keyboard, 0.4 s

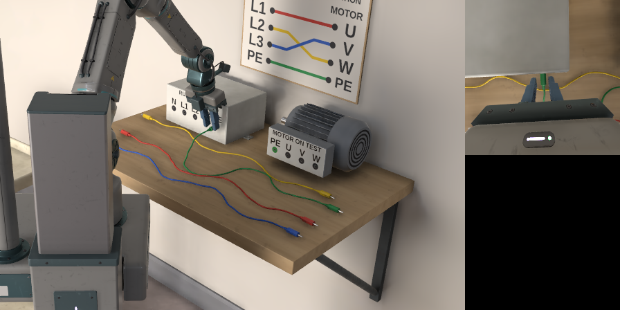R -18 799 1832, 19 95 24, 77 0 -64, 24. Base. Camera 863, 2 44 90, 100 -5 0

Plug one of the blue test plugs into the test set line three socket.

> a44 r26 s12 q13
